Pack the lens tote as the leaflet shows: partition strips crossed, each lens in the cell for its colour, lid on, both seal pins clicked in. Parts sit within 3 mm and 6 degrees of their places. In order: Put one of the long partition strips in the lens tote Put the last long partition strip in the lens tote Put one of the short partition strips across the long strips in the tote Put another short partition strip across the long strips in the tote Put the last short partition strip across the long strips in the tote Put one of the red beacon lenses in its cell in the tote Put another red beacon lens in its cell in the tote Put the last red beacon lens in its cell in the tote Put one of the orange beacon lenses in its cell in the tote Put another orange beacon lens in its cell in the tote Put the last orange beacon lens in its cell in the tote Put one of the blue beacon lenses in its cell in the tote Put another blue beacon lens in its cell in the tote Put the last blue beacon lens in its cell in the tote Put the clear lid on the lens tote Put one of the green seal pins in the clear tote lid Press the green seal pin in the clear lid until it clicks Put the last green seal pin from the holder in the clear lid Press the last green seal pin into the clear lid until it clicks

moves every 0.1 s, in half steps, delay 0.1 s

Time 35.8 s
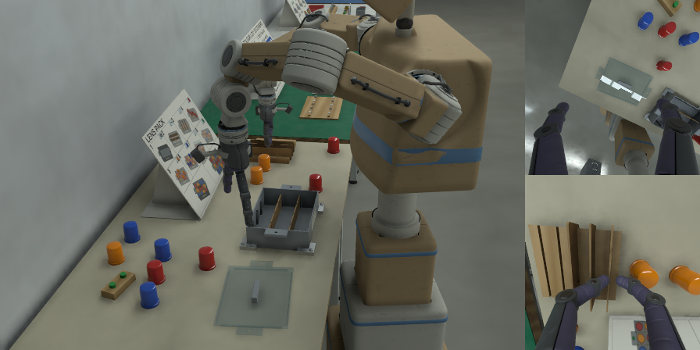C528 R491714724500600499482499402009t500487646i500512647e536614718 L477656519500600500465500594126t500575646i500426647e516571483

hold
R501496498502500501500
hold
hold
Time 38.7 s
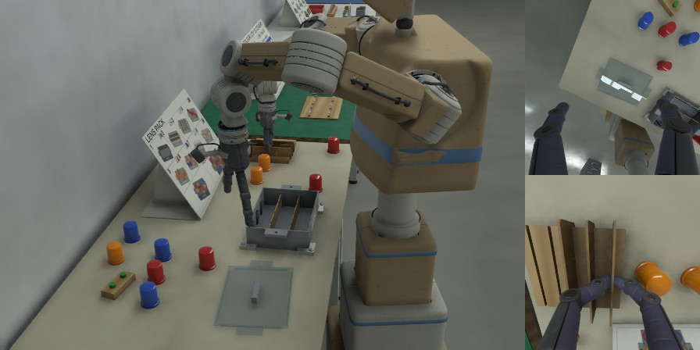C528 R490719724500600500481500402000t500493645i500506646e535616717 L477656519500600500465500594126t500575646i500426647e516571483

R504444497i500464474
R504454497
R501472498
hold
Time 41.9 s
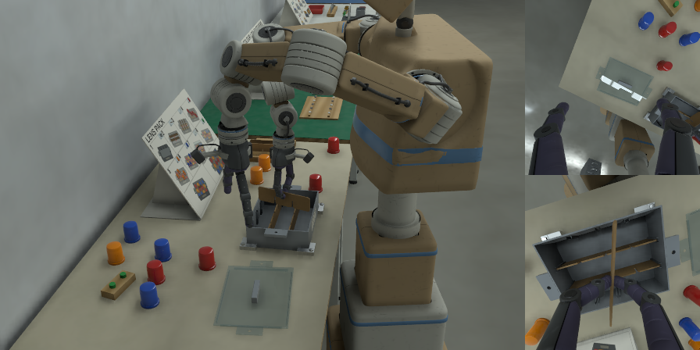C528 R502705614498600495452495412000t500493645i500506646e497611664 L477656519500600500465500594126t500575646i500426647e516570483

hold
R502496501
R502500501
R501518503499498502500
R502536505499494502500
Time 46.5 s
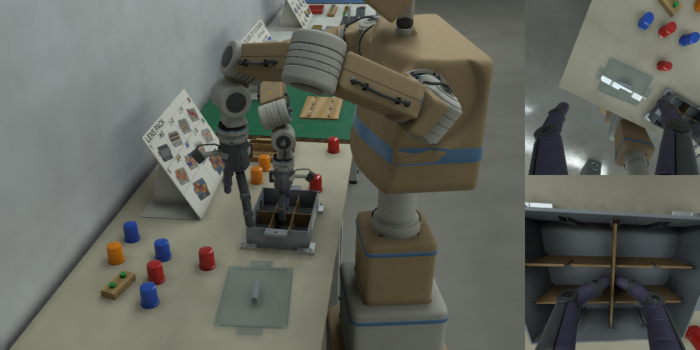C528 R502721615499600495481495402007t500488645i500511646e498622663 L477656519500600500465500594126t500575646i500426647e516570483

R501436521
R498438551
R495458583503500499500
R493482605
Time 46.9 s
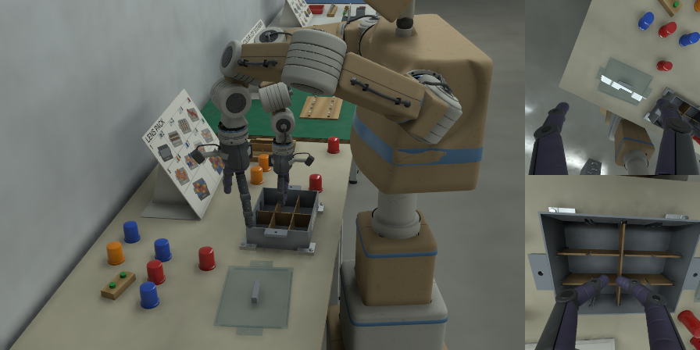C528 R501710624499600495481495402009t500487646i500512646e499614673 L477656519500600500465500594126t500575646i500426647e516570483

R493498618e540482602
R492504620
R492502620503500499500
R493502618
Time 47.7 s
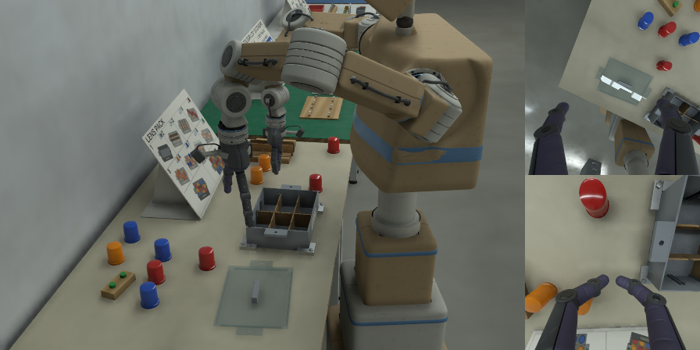C528 R497712672499600497481497402009t500487646i500512646e523609710 L477656519500600500465500594126t500575646i500426647e515570483

R491502617
R491502617503500499500
R492502620504500500500
R493502618
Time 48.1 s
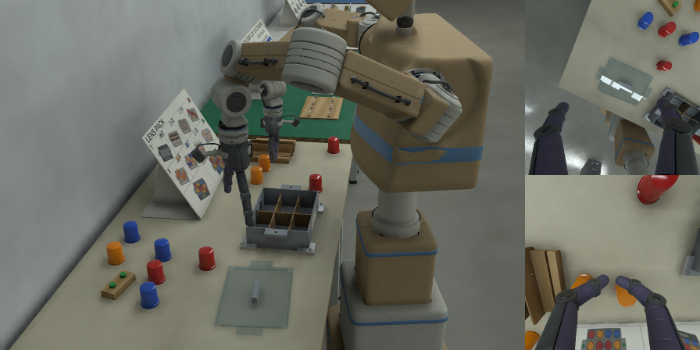C528 R495713697500600498481498402009t500487646i500512646e534609717 L477656519500600500465500594126t500575646i500426647e515570483

R494502616
R493500613504500500500
R492500602
R493500587
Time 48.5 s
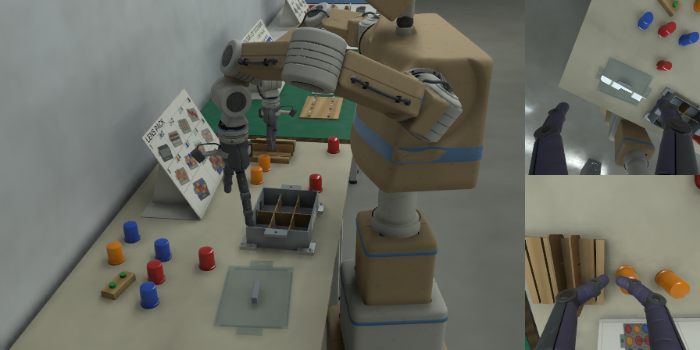C528 R493714720500600499481499402009t500487646i500512646e537610719 L477656519500600500465500594126t500575646i500426647e515570483

R495498570
R498498551
R500498530
R500498513
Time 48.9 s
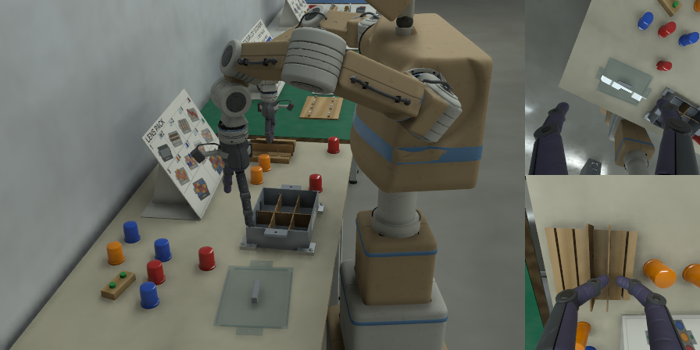C528 R492714732500600499481499402009t500487646i500512646e535611718 L477656519500600500465500594126t500575646i500426647e515570483

R501496503
hold
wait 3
R502494496
R503494495
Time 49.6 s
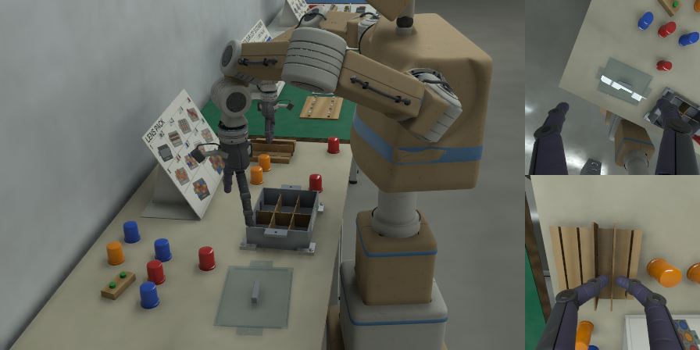C528 R492714732500600500481500402009t500487646i500512646e535611718 L477656519500600500465500594126t500575646i500426647e515570483

hold
hold
hold
R502516496
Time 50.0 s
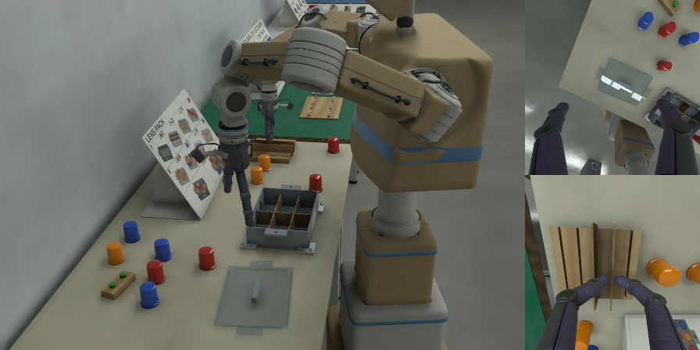C528 R492714732500600500481500402009t500487646i500512646e535611718 L477656519500600500465500594126t500575646i500426647e515570483

R502534496503500499500
R502536496
R502522496
R504508497
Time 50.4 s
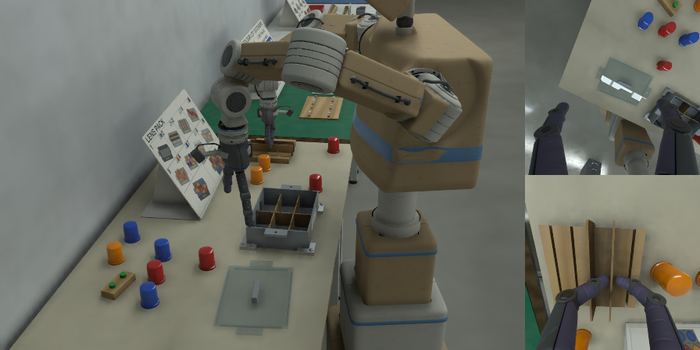C528 R492721732500600501481501402009t500487646i500512646e533615716 L477656519500600500465500594126t500575646i500426647e515570483

hold
hold
hold
Rt500506500i500496501
hold
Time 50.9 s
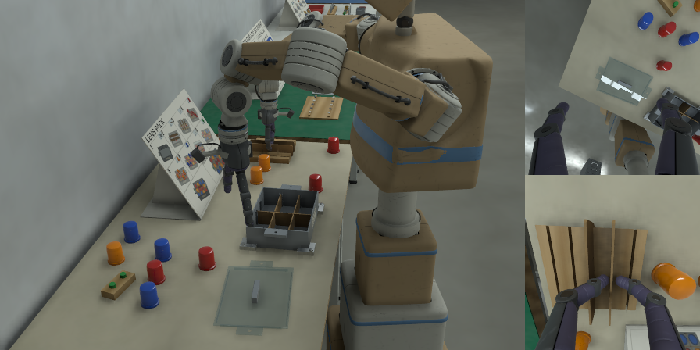C528 R492721732500600501481501402009t500487646i500512646e533615716 L477656519500600500465500594126t500575646i500426647e515570483

Ri500496500
Rt500505500i500494500
Rt500506497i500491496
Rt500516491i500476487
Rt500525484i500464475
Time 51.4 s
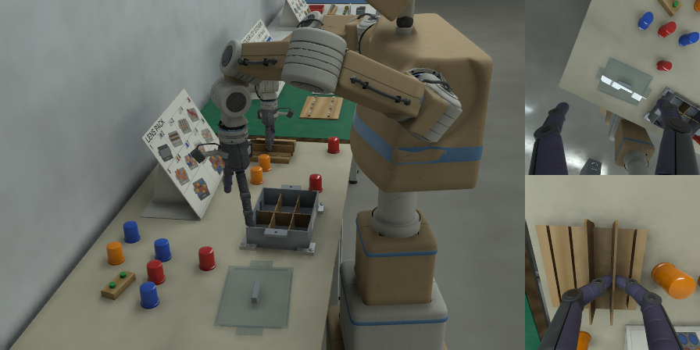C528 R492721732500600501481501402000t500493647i500508647e533615716 L477656519500600500465500594126t500575646i500426647e515570483

Rt500527482i500462472
Rt500526483
hold
R504494497
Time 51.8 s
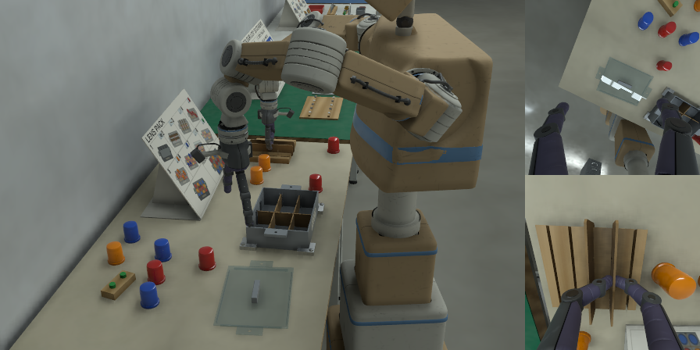C528 R492721732500600501481501402000t500495645i500507646e533615716 L477656519500600500465500594126t500575646i500426647e515570483

R504484497
R501470498
R501454498
R502442496
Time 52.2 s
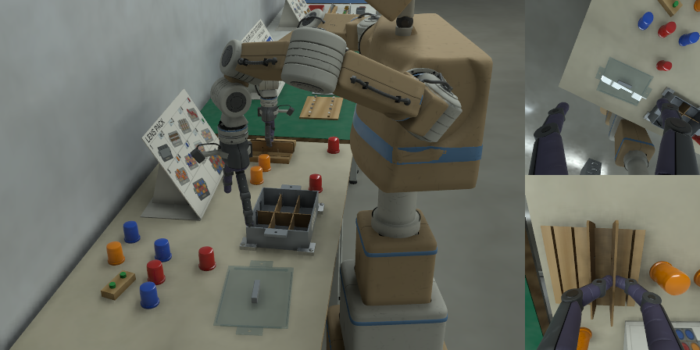C528 R492716732500600501481501402000t500495645i500507646e534613717 L477656519500600500465500594126t500575646i500426647e515570483

R504448497
R504462497
R503480499498500499500
R501490498
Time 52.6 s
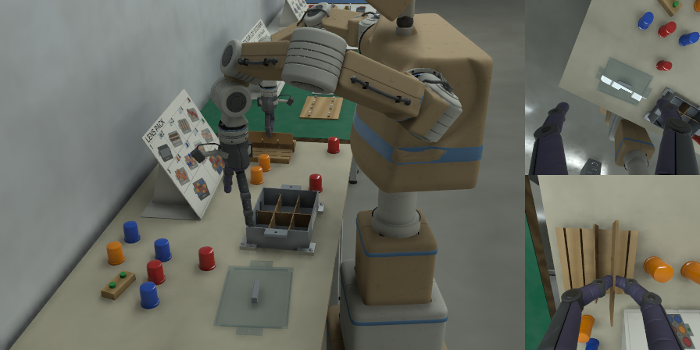C528 R492709732500600501481501402000t500495645i500507646e537609719 L477656519500600500465500594126t500575646i500426647e515570483

hold
hold
hold
R507484474500502500500
R510474446500504500500
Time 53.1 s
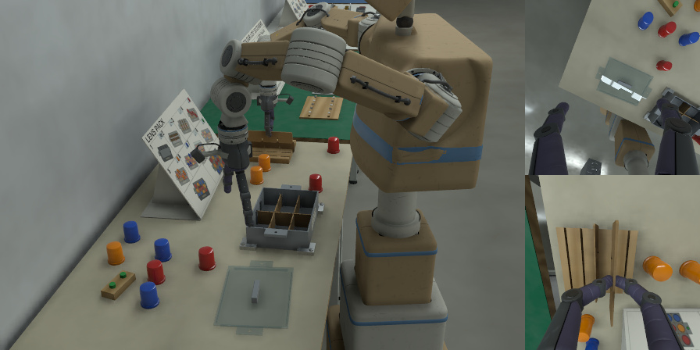C528 R492709731500600500481500402000t500495645i500507646e538609719 L477656519500600500465500594126t500575646i500426647e515570483

R513476414499508502500
R515486393497510501500
R516492382496510500500
R517496380496510500500
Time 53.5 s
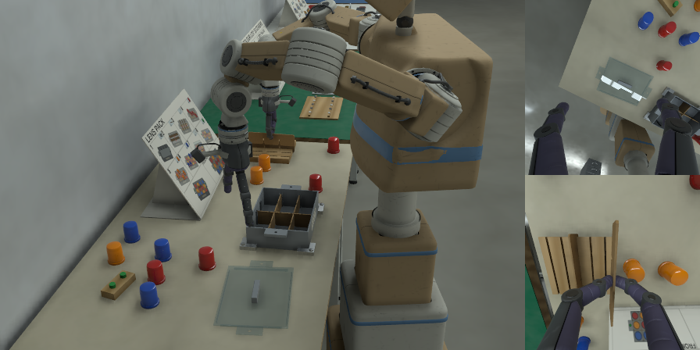C528 R494705713499600500476500403000t500495645i500507646e541608721 L477656519500600500465500594126t500575646i500426647e515570483

R517496380495510502500
R518496379495510502500e461498484
R517496380496510500500
R516496378496510500500
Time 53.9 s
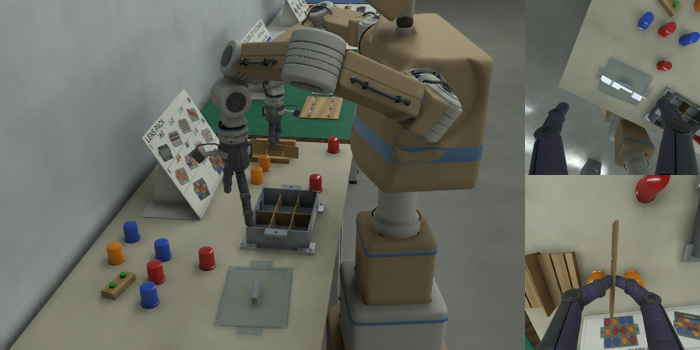C528 R497705689498600498469497405000t500495645i500507646e535608718 L477656519500600500465500594126t500575646i500426647e516571483

R516496378496510500500
R518498379496510500500
R518498379496510500500
R518496383496510500500
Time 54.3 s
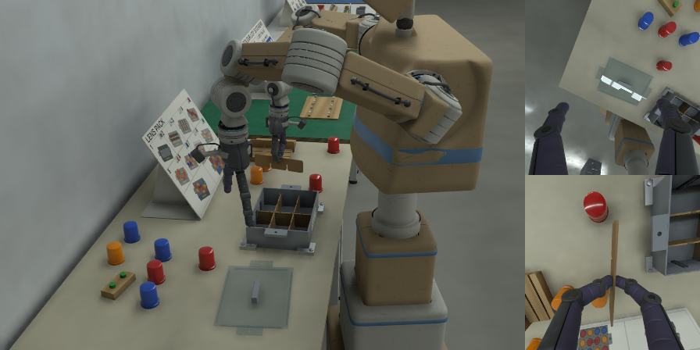C528 R500705665498600496462496407000t500495645i500507646e521610708 L477656519500600500465500594126t500575646i500426647e516571483

R516496382496510500500
R517496385496510500500e430508414
R515498397497510501500e439506414
R513496414497508501500
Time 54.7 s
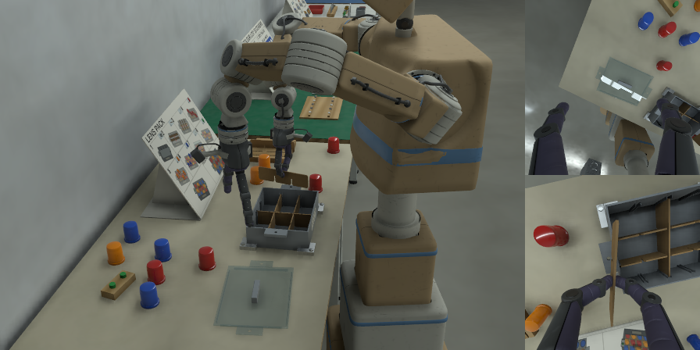C528 R503705641497600494456493410000t500495645i500507646e507612691 L477656519500600500465500594126t500575646i500426647e515570483

R511498436497506501500
R510496455497504501500
R507498474
R504498488
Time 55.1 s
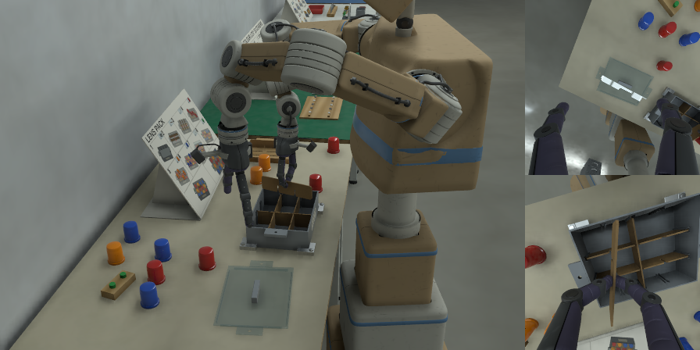C528 R505705629496600493453492412000t500495645i500507646e502613681 L477656519500600500465500594126t500575646i500426647e516570483

Rt500525485i500462472
hold
hold
hold
hold
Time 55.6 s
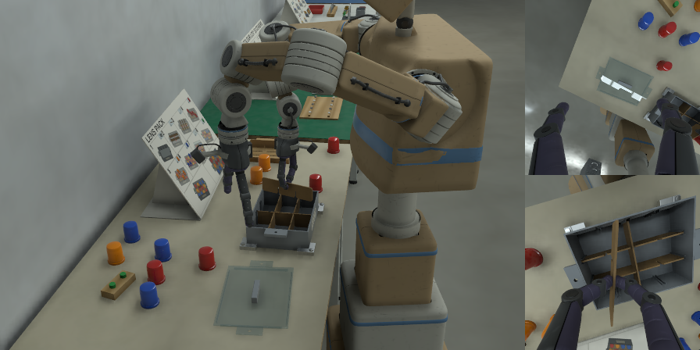C528 R505705628496600493453492412000t500495645i500507646e502613681 L477656519500600500465500594126t500575646i500426647e516570483

R503498504
hold
hold
hold
R502518501499500502500
